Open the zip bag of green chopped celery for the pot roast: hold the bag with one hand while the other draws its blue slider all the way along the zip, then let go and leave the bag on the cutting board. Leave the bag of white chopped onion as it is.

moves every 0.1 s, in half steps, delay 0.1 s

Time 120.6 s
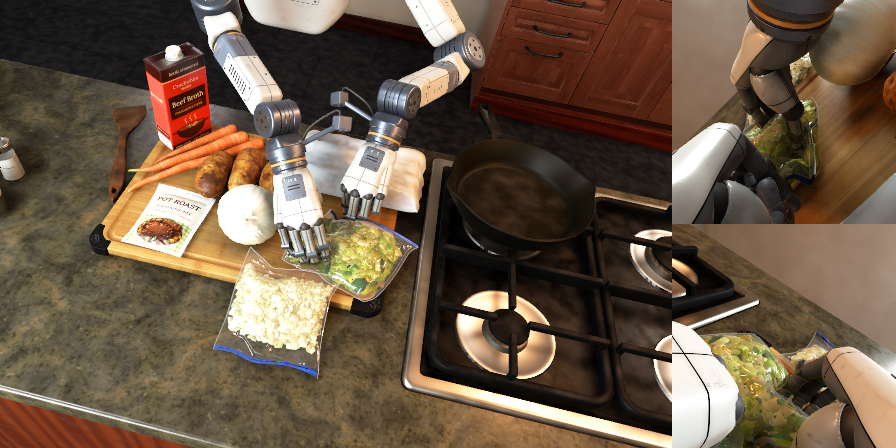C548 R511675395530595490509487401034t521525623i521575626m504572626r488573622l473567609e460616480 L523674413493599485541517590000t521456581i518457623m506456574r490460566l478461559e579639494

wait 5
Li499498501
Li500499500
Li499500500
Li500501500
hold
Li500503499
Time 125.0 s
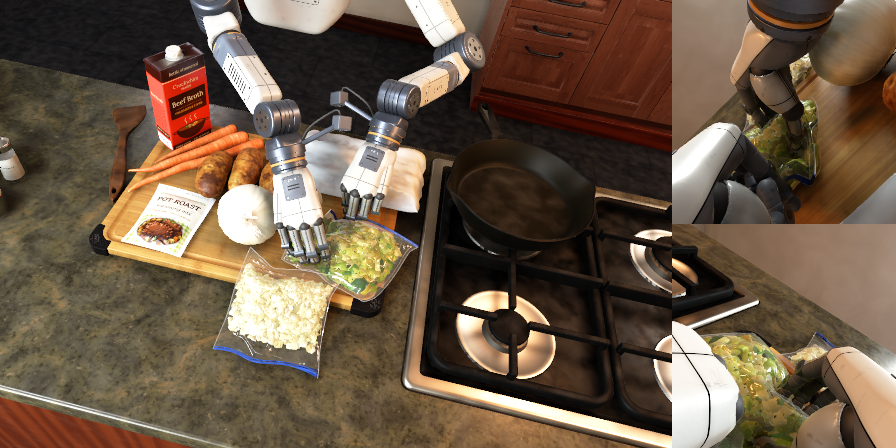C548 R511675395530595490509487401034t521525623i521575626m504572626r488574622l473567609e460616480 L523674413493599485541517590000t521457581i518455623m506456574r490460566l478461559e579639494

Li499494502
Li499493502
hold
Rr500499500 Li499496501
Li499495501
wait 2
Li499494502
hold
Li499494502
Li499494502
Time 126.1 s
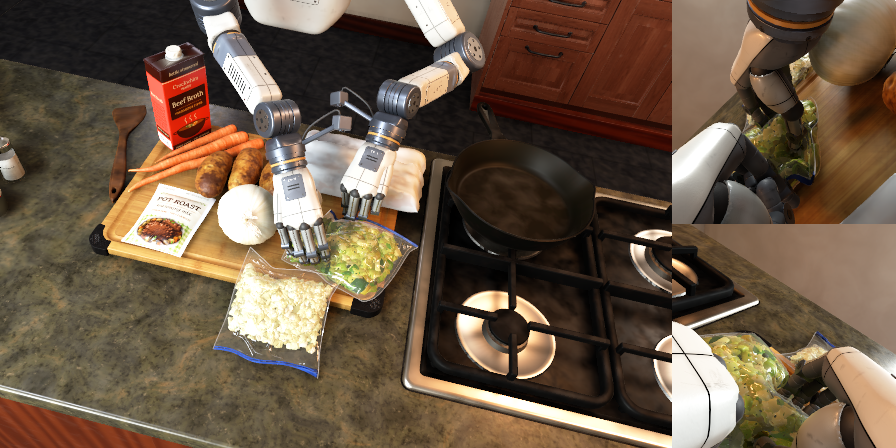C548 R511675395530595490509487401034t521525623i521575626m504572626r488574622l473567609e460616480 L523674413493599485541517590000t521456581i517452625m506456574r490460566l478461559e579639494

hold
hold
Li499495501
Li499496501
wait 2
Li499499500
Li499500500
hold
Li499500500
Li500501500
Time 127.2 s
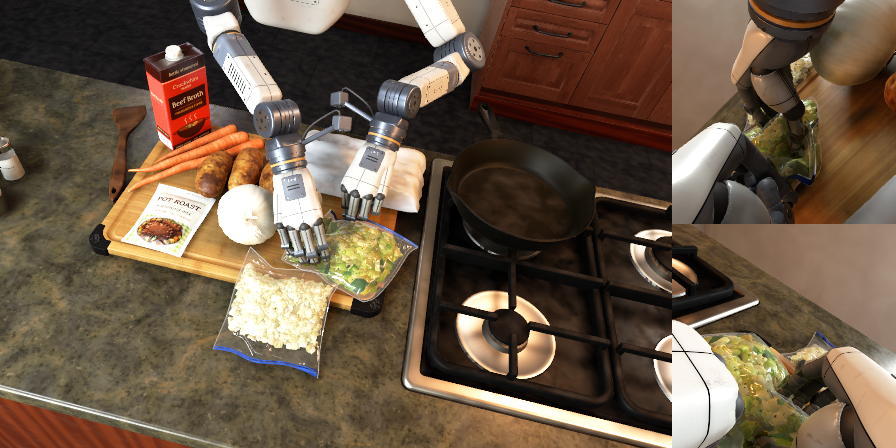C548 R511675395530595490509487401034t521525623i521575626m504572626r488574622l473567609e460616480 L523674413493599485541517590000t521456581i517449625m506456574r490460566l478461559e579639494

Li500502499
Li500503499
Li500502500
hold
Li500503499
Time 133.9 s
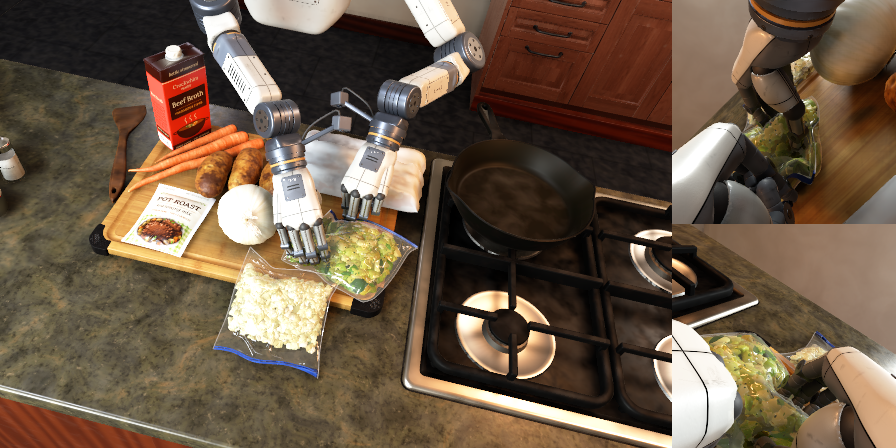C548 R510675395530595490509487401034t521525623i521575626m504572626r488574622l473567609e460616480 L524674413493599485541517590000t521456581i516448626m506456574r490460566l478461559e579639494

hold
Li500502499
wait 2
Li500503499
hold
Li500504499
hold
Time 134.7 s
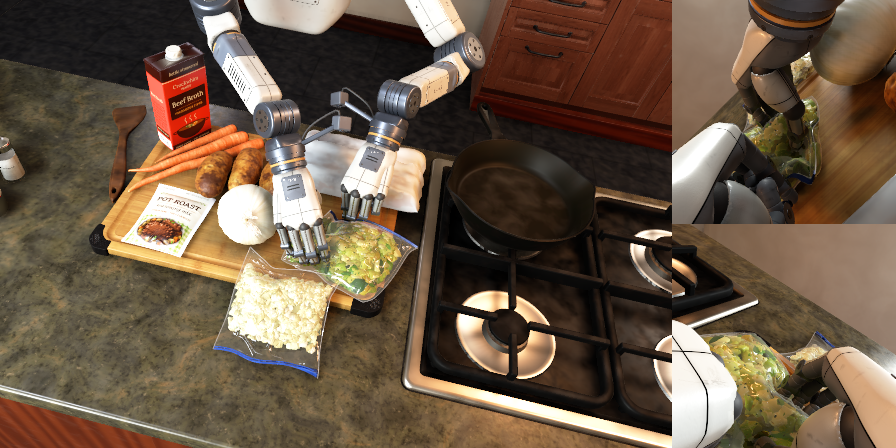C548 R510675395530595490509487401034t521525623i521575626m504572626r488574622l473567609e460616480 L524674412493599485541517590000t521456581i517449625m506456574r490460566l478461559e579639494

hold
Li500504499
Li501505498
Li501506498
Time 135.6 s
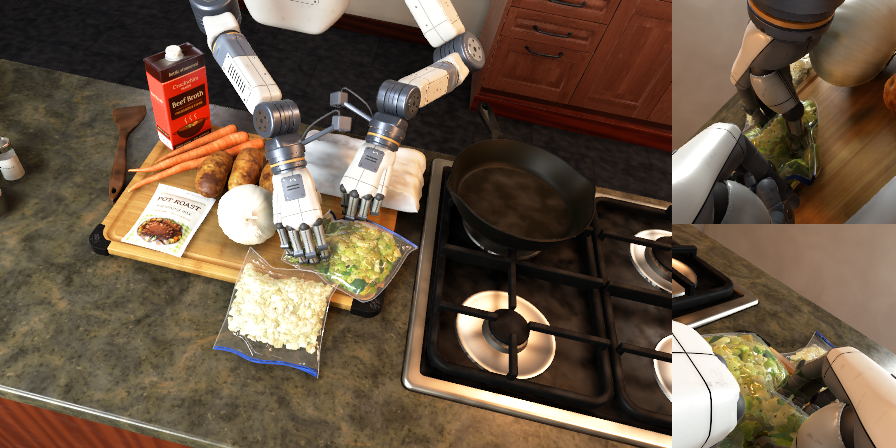C548 R510675395530595490509487401034t521525623i521575626m504572626r488574622l473567609e460616480 L523674413493599485541517590000t521457580i518456623m506456574r490460566l478461559e579639494

Li499499501
hold
hold
Li499498501
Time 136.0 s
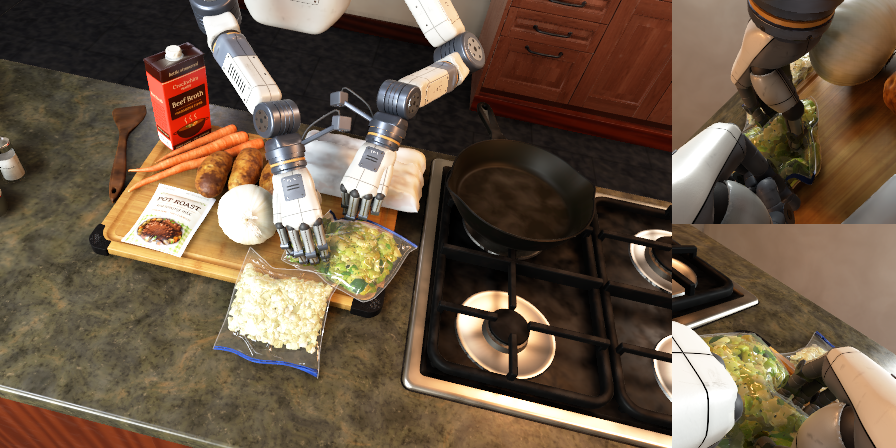C548 R510675395530595490509487401034t521525623i521575626m504572626r488574622l473567609e460616480 L523674413493599485541517590000t521456581i518455623m506456574r490460566l478461559e579639494

hold
hold
Li499498501
hold
Li499497501
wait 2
Li499496501
hold
Li499496501
hold
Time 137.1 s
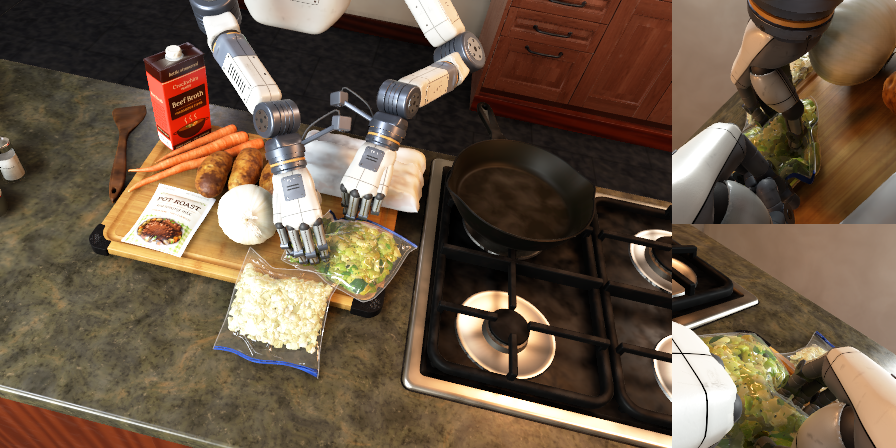C548 R510675395530595490509487401034t521525623i521575626m504572626r488574622l473567609e460616480 L523674413493599485541517590000t521456581i518454624m506456574r490460566l478461559e579639494

hold
Li499495502
hold
Li499494502
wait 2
Li499495501
hold
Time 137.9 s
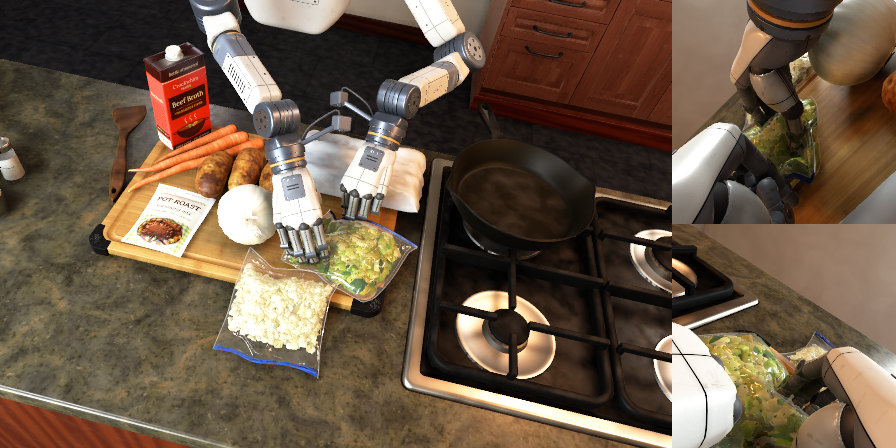C548 R510675395530595490509487401034t521525623i521575626m504572626r488574622l473567609e460616480 L523674413493599485541517590000t521456581i517452625m506456574r490460566l478461559e579639494

Li499496501
hold
Li499495502
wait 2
L492500502i499497501
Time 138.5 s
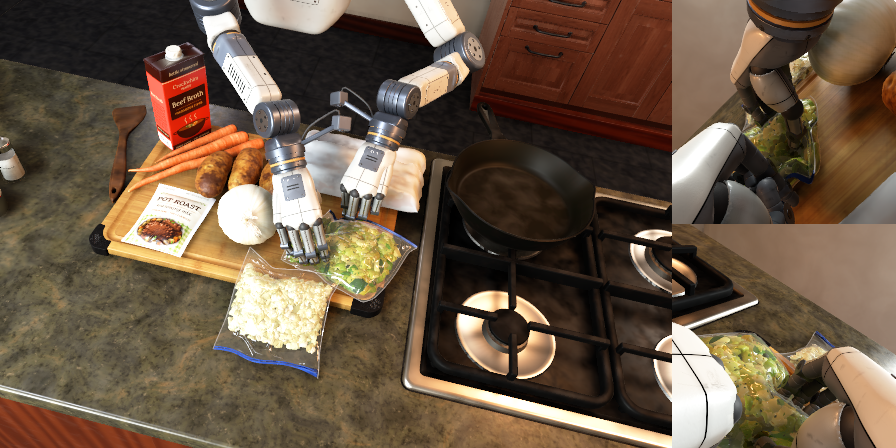C548 R510675395530595490509487401034t521525623i521575626m504572626r488574622l473567609e460616480 L523674413493599485541517590000t521456581i517451625m506456574r490460566l478461559e579639494

L484498506i499497501
L486498508i499497501
L494498508i500502499
L502500504502500500500i501504499
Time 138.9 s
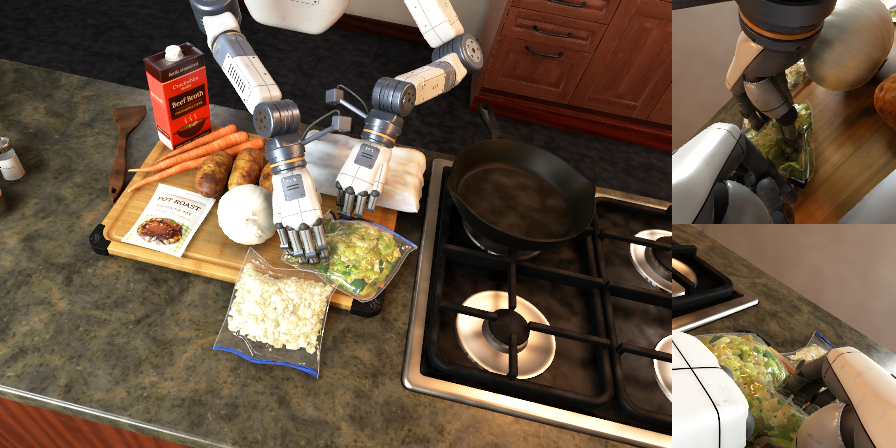C548 R510675395530595490509487401034t521525623i521575626m504572626r488574622l473567609e460616480 L521673414493599485541517590000t521456581i516448626m506456574r490460566l478461559e578640494

L508500498
L512500492500502500500
L516500486
L524500483496504502500
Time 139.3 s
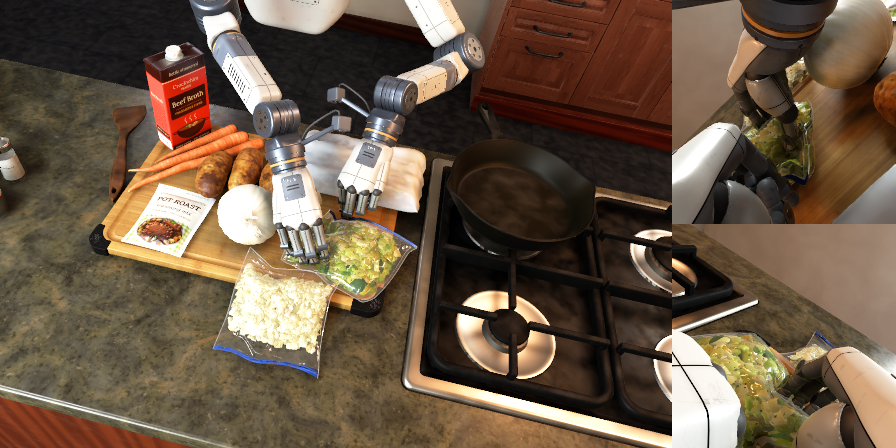C548 R510675395530595490509487401034t521525623i521575626m504572626r488574622l473567609e460616480 L523673414493599485542516589000t521456581i517452625m506456574r490460566l478461559e579638494

L533500479492506504500
L539502477490506504500
L541502475488506504500i499498501
L541502475488506504500i499497501
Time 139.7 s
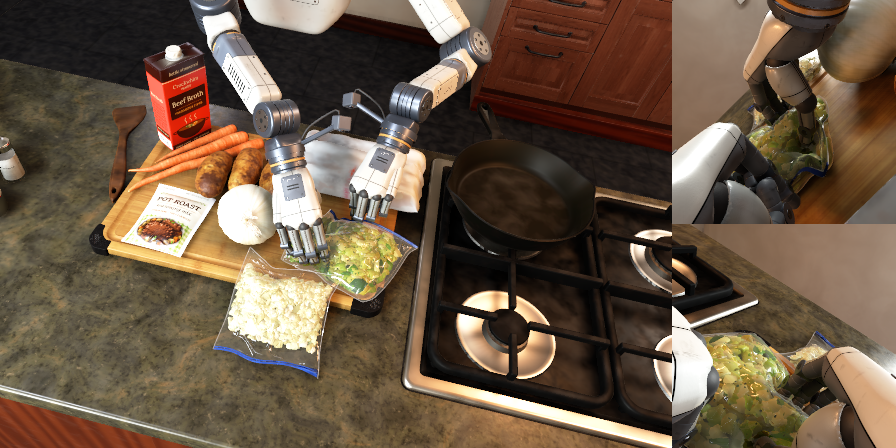C548 R510675395530595490509487401034t521525623i521576626m504572626r488574622l473567609e460616480 L528673410489597480545522586000t521456581i518455624m506456574r490460566l478461559e583635496

L543502475488506504500i499496501
L545502473490506504500
L545502473492506504500i499496501
L547502471494506500500
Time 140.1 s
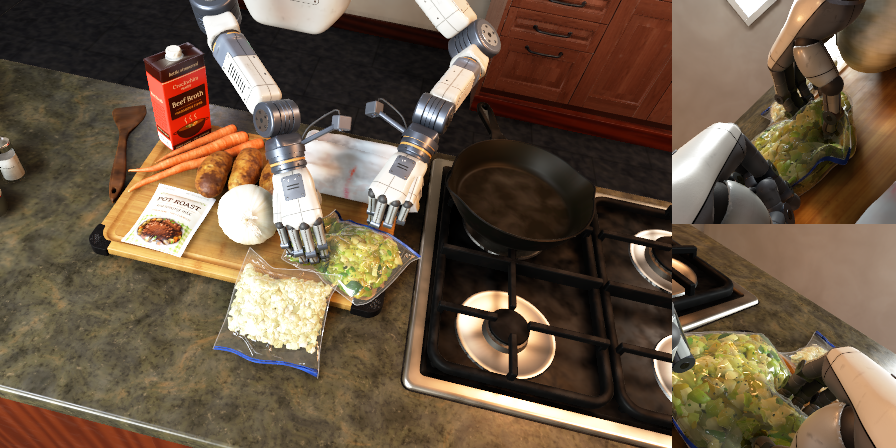C548 R511675395530595490509487401034t523525624i521576626m504572626r488573622l473567609e460616480 L535673406483595474548531582000t521456581i518455623m506456574r490460566l478461559e587632496

L547500469496506498500
L547500471498504498500i498495502
L535500477
L526500481i499495502
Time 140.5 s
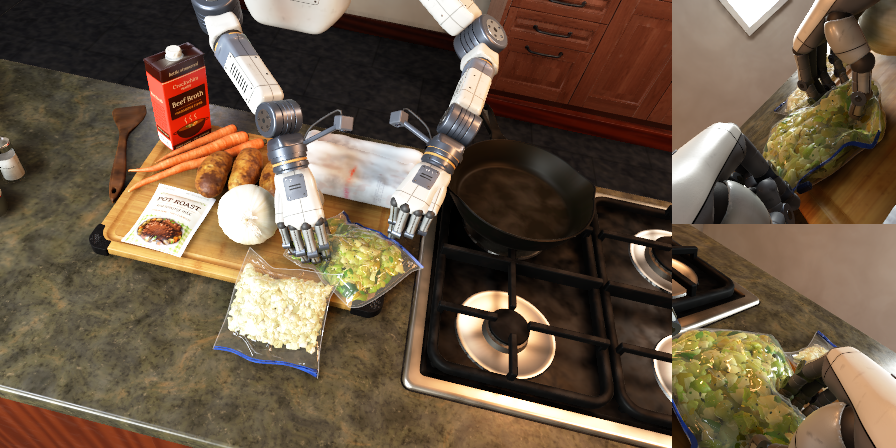C548 R511675395530595490508487401034t526524624i520575625m504571625r488572621l473566609e460616480 L545673400482595473551532580000t521456581i517453624m506456574r490460566l478461559e587629494

L522500483i499496501
L518502488
L512502490
L506502494i500499500
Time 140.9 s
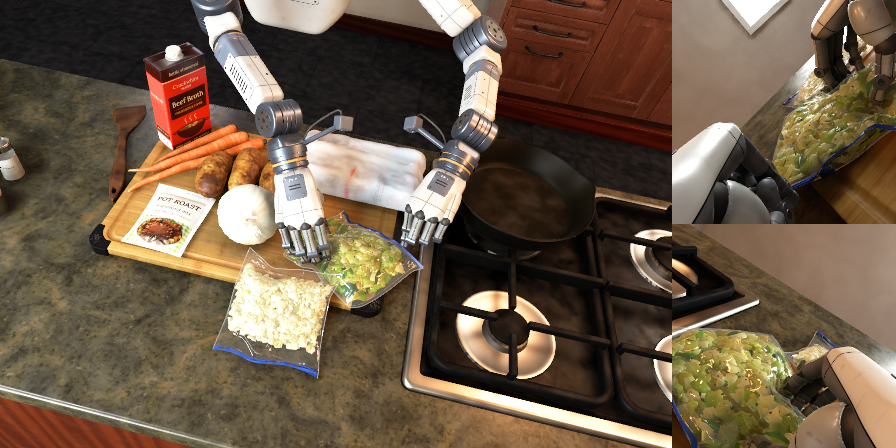C548 R511675395530595490508487401034t526524624i520575625m504571625r488572622l473566609e460616480 L549673397482595473551533580000t521456581i517451625m506456574r490460566l478461559e586630493

Li500501500
Li500499500
Li500499500
hold
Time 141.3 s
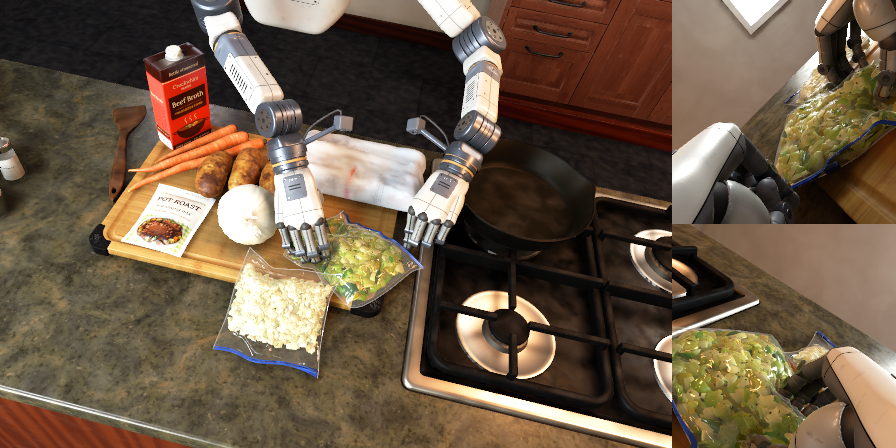C548 R511675395530595490508487401034t526524624i520575625m504571625r488572622l473566609e460616480 L549673397483595473551533580000t521456581i517453624m506456574r490460566l478461559e586630492

Li500501500
Li500502500
L500502500i500501500
Li500499500
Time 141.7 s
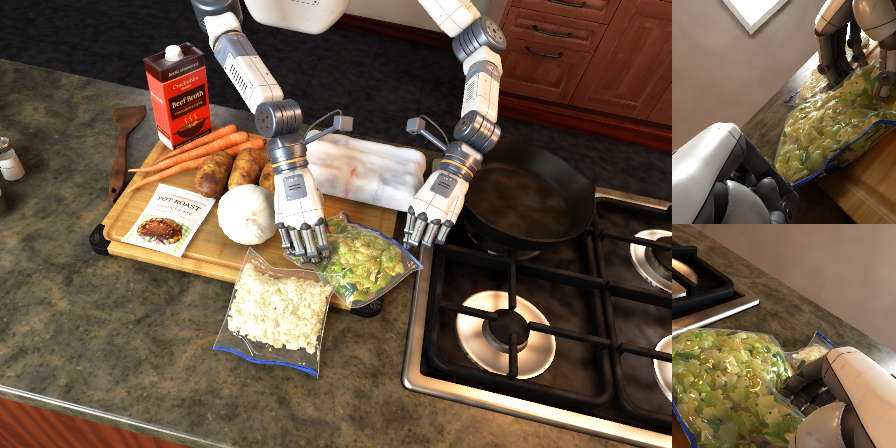C548 R511675395530595490508487401034t526524624i520575625m504571625r488572622l473566609e460616480 L549673397483595473551532580000t521456581i517453624m506456574r490460566l478461559e586630493

hold
hold
Li500498501
Li500498501
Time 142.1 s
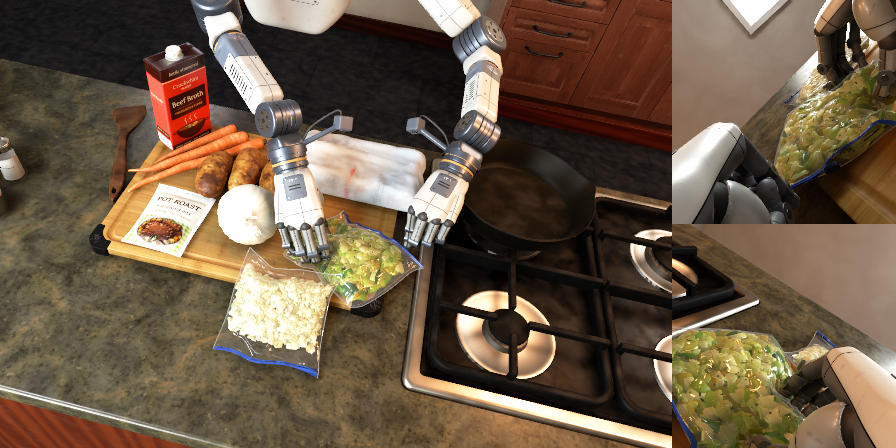C548 R511675395530595490509487401034t526524624i520575625m504571625r488573622l473566609e460616480 L549673397483595473551533580000t521456581i518454624m506456574r490460566l478461559e586630493

hold
hold
hold
hold
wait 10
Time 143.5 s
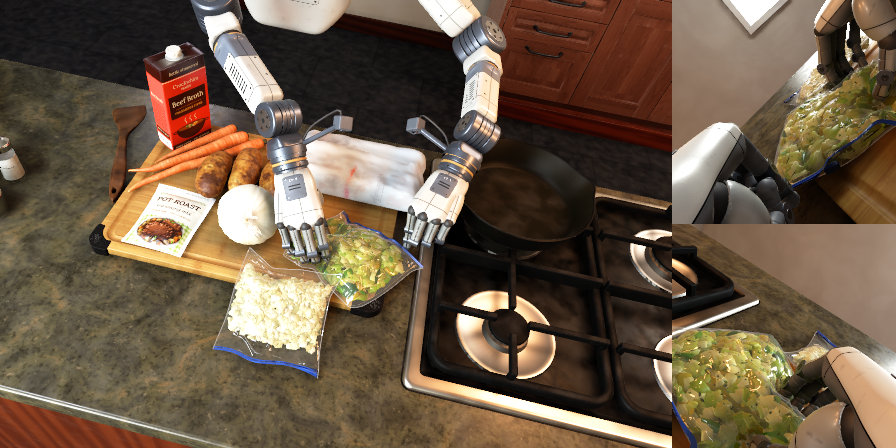C548 R511675395530595490509487401034t526525624i520575625m504571625r488573622l473566609e460616480 L549673397483595473551532580000t521456581i518452624m506456574r490460566l478461559e586630493

hold
hold
hold
hold
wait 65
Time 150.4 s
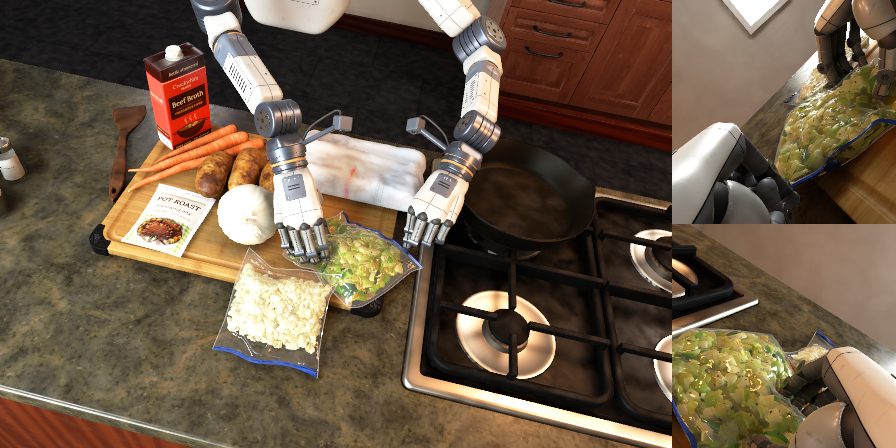C548 R511675395530595490508487401033t525525623i520575625m504571625r488573622l473566609e460616480 L549673397483595473551532580000t521456581i518452624m506456574r490460566l478461559e586630493

hold
hold
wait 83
R500504506m500498500 L502490504
R502488504t490495501i501499500m500502500r499503500l500504501 L504480510
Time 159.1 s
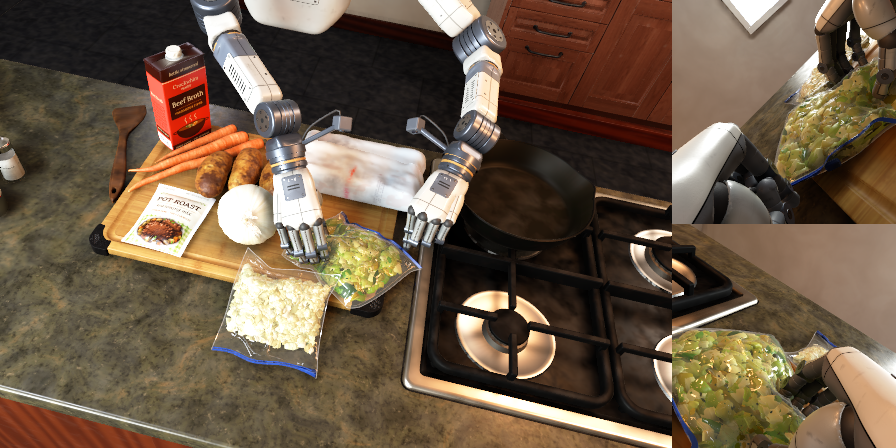C548 R510675395530595490508487401033t525525623i520575625m504571625r488573622l473566609e459616480 L549673397483595473551532580000t521456581i518452624m506456574r490460566l478461559e587629493

R504470504t490486501i501507500m500511500r500511500l500514502 L501470520
R504452504502500500500t490481501i501514500m500518500r500515500l499523500 L493466526502500500500
R506448504502500498500t493483500i501514500m501516500r500515500l499521497 L483470528508502496500
R510458504504502496500t497488499l500512497 L477482525512502494500
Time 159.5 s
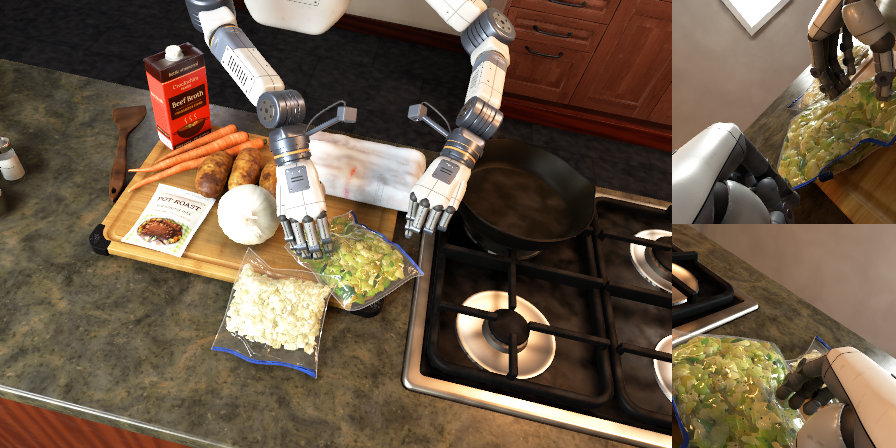C548 R511667396530595491508489401062t516509625i521585626m504585626r488585622l472586610e456612478 L549666402483595474551531580000t521456581i518452624m506456574r490460566l478461559e591624496

R516474504504502496500t499496499 L475494521508502494500
R518490506504502496500t500499500 L476502517
R516506506502504498500 L484504510
R512520504502504498500
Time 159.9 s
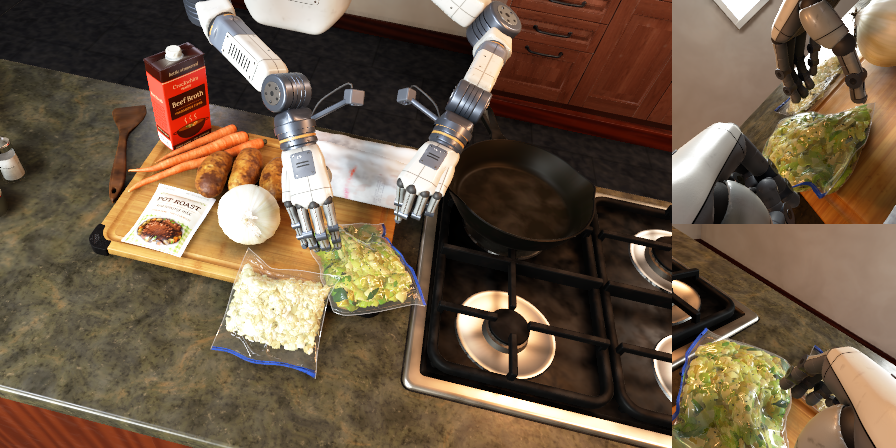C548 R514663396532594493506491401075t515502624i521592626m504592626r487591622l472593608e456610478 L544665406486597478553526581000t521456581i518452624m506456574r490460566l478461559e592623496

R508530500
R504534500
R500534500
R498530500
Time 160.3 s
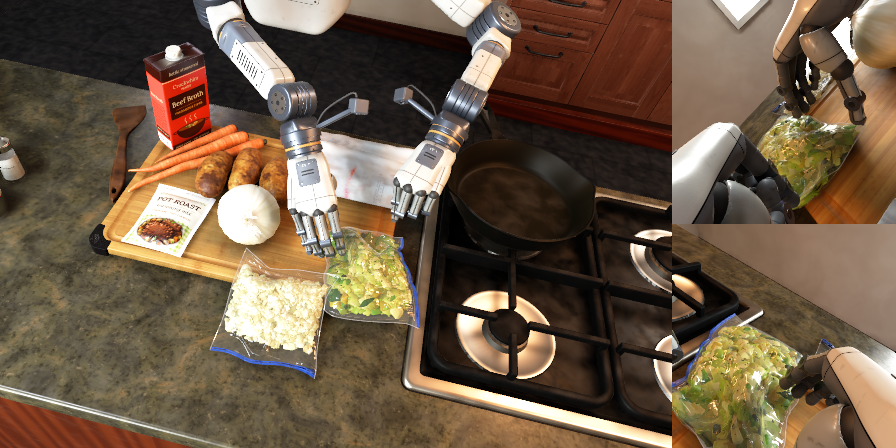C548 R516669397533594494504492400075t515502625i521592626m504592626r487592622l472593608e462613479 L543665406486597478553526581000t521456581i518452624m506456574r490460566l478461559e592623496

R500522500500498500500
R500514502500494502500
R496510506500490506500i500499500
R492508508500484508500
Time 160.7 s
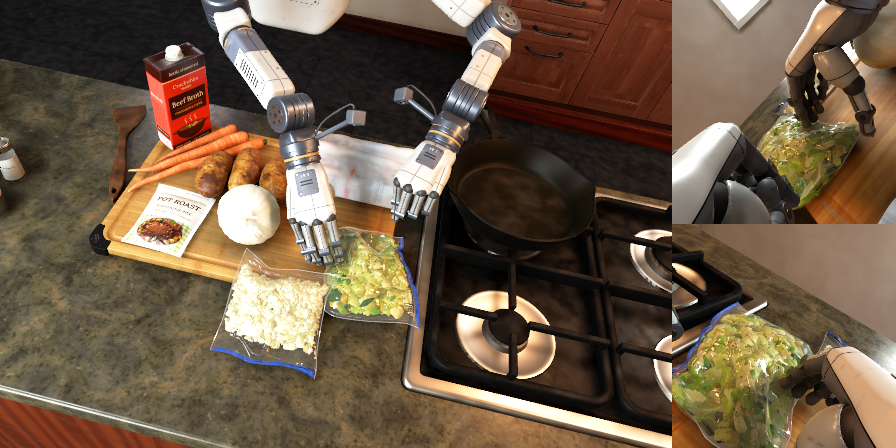C548 R516673397532595495508492401075t515502625i521592626m504592626r487592622l472593608e464614480 L543665406486597478553526581000t521456581i518452624m506456574r490460566l478461559e592623496

R492506510500480508500i499498500m499500500
R494504512500480508500m499500499
R494504510500482508500
R494506508500484508500
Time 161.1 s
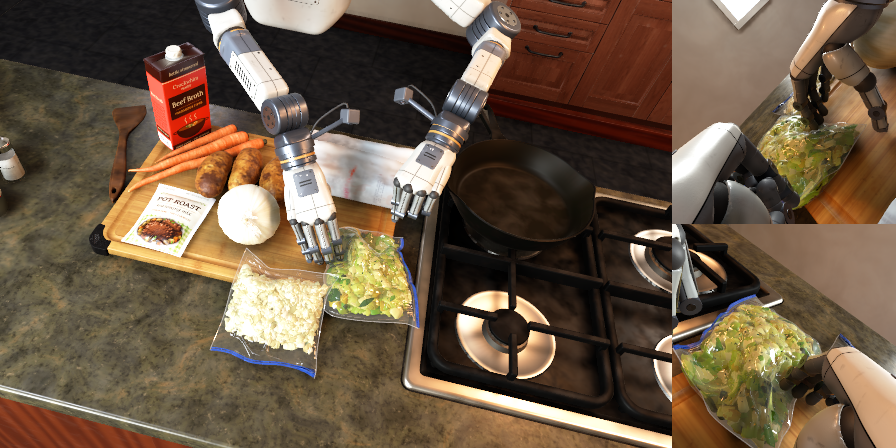C548 R514674400526596499522493403075t515502625i521591626m504592625r487592622l472593608e461615480 L543665406486597478553526581000t521456581i518452624m506456574r490460566l478461559e592623496

R496510506500490504500
R498512504500496502500i501500500m500498500
R498512502
hold
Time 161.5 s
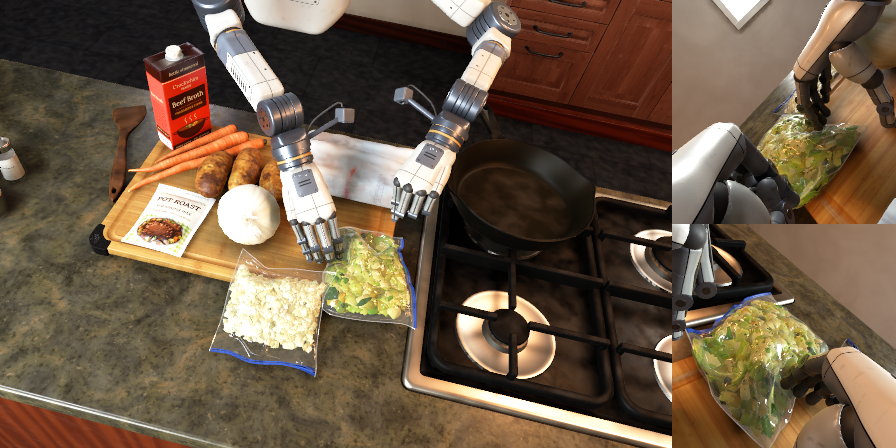C548 R514675400524597500528493404076t516502625i521593625m504593625r487592622l472593608e461615480 L543665406486597478553526580000t521456581i518452624m506456574r490460566l478461559e592623496

Ri500498500m500497501
hold
Ri500497500
Rt498500499m500498500
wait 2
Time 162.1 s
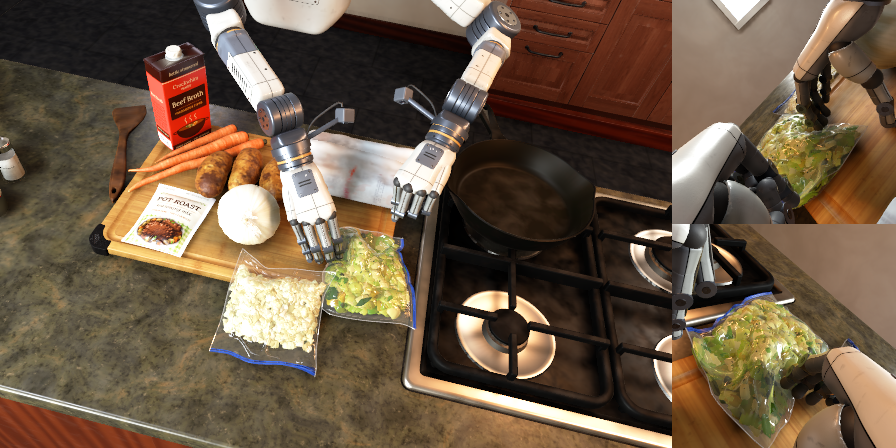C548 R514675400524597500528493404075t516502624i521592625m504591626r487592622l472593608e461615480 L543665406486597478553526581000t521456581i518452624m506456574r490460566l478461559e592623496

Rt498501500
Ri500497501
Ri500496501
Rm500499500
hold
Rt498501501m500500499
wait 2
Rt497502500i501496500
Rm500499501
hold
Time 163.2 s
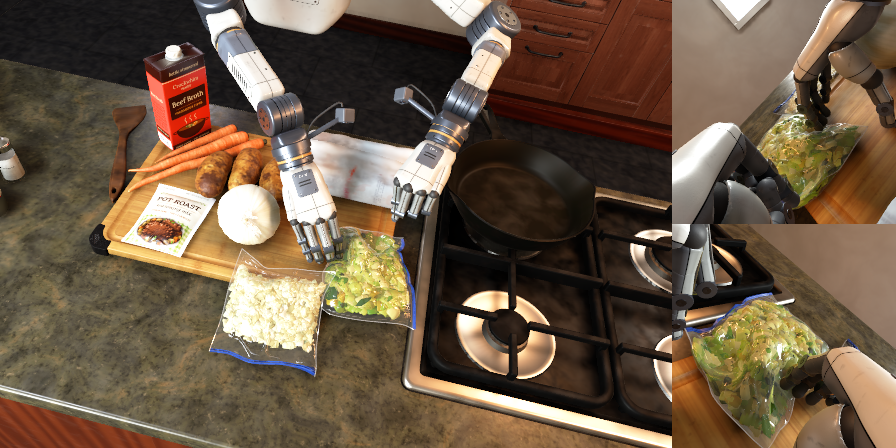C548 R514675400524597500528493404074t515502625i521591625m504591625r487592622l472593608e461615480 L543665406486597478553526581000t521456581i518452624m506456574r490460566l478461559e592623496

hold
hold
Ri500497500
hold
Ri499497500m499500500
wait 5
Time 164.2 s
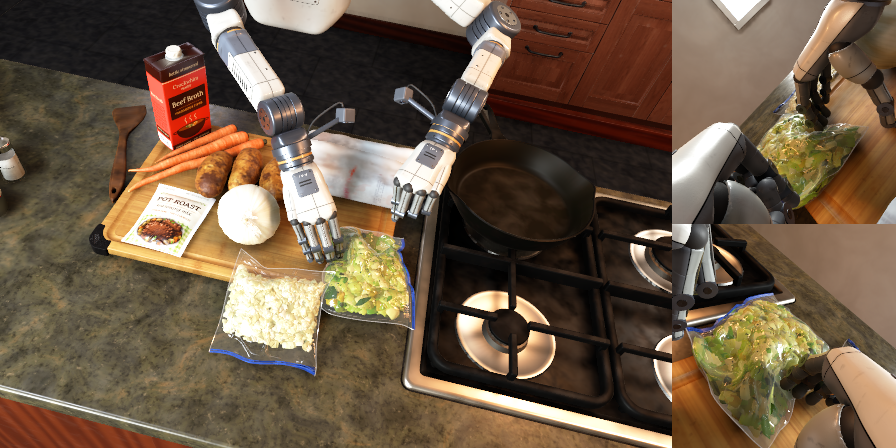C548 R514675401524597500528493404074t515502624i521591625m504591625r487592622l472593608e461615480 L543665406486597478553526581000t521456581i518452624m506456574r490460566l478461559e592623496

Ri500496501
hold
hold
hold
Rm500499500
hold
Ri500497500
hold
Rm501500499
hold
Rt498502500
Rm500499500
hold
Rm499499501
hold
Rm499498501
hold
Rt499502500
Rm500499500
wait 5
Ri500497501
Rm500500499
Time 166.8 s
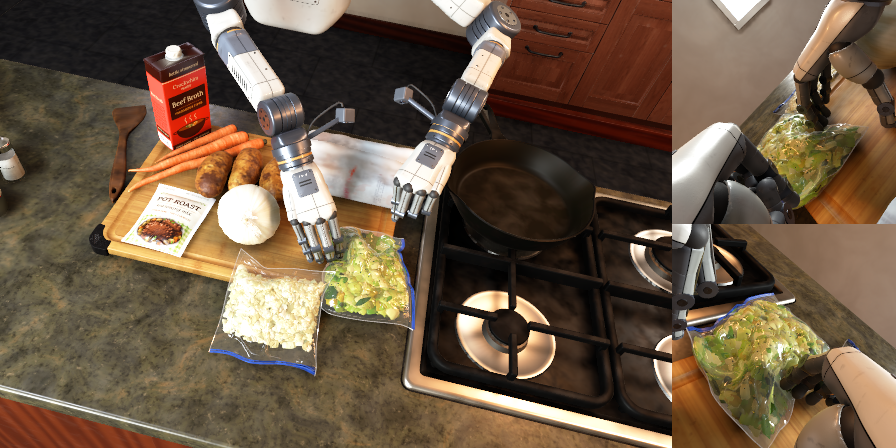C548 R514675401524597500528493404074t515502624i521591626m504591625r487592622l472593608e461615480 L543665406486597478553526580000t521456581i518452624m506456574r490460566l478461559e592623496

hold
hold
hold
hold
Ri500497500
hold
Rm500499501
Ri500497500
hold
hold
Ri500497500
hold
Rm499499500
Ri500497500
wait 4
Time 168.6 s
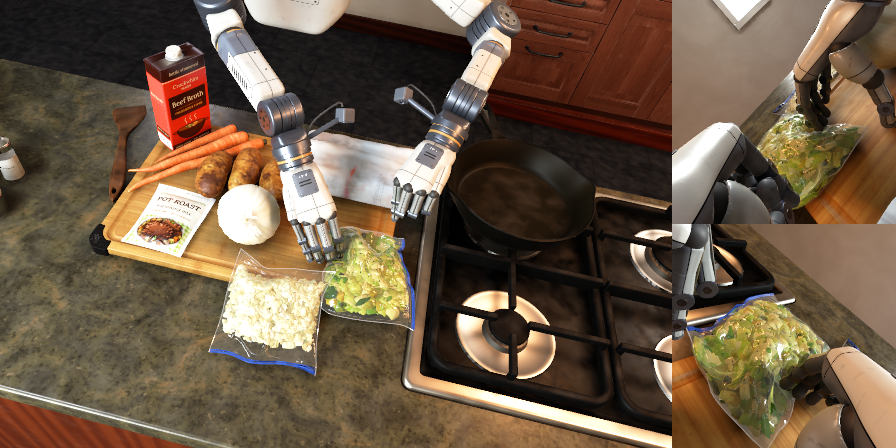C548 R514675401524597500528493404074t515502624i521591625m504591625r487592622l472593608e461615480 L543665406486597478553526580000t521456581i518452624m506456574r490460566l478461559e592623496

Rm500499499
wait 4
Ri499497501m501500501
hold
hold
hold
Rt498503501m499499500
Ri500497500
hold
Rt498502500
hold
hold
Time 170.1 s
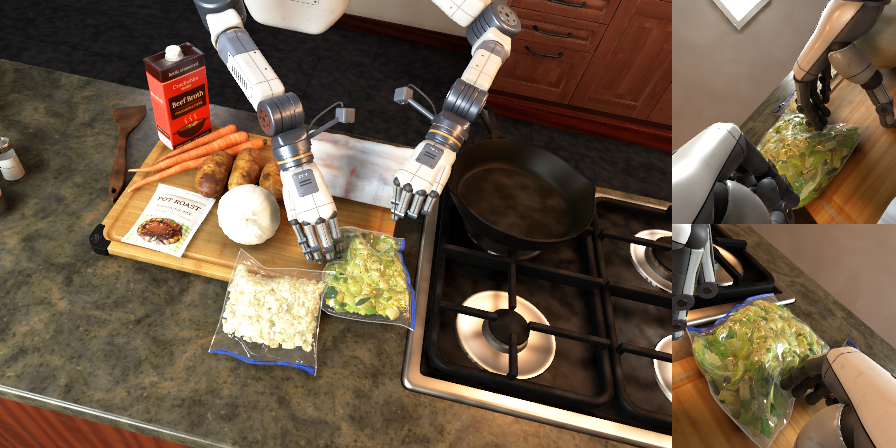C548 R514675401524597500528493404074t515502624i521591625m504592625r487592622l472593608e461615480 L543665406486597478553526581000t521456581i518452624m506456574r490460566l478461559e592623496

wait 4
Rt498502499
hold
hold
hold
Rm500499499
Ri500496500
hold
Rt499502501
hold
Rm500499501
hold
hold
hold
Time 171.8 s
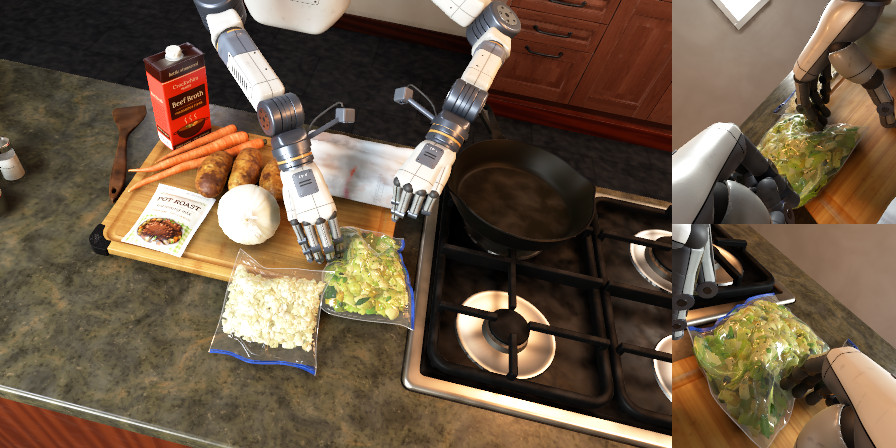C548 R514675400524597500528493404074t515502625i521591625m504591625r487592622l472593608e461615480 L543665406486597478553526581000t521456581i518452624m506456574r490460566l478461559e592623496

Rm499499500
hold
Ri500497501
hold
hold
Ri500497500
hold
hold
Rm501500500
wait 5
Rt498502500m499499500
hold
hold
